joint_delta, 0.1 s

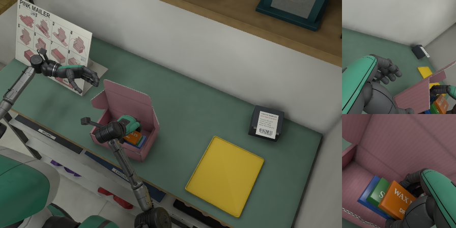R joints 42 14 -42 114 9 -102 45, 496 -31 111, 1 0 -100, 100 0 1, 49, tips 15 14 124, 21 78 125, 4 78 125, -12 78 122, -28 74 109. L joints 60 34 -32 47 122 -81 1, 601 189 173, -43 -88 -20, -90 41 12, 62, tips 15 -8 125, 21 -86 126, 4 -85 125, -12 -86 121, -27 -88 109. Torso joints 240. Base. Camera 2 -426 1208, 50 21 -84, 40 -91 1

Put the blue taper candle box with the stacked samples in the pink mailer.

R509485493475494510501485t499514498i500492499m500495500r500497500l500501500 L501499500497500499499501t500500500i500501500m500499500r500500500l500500500 B500500500
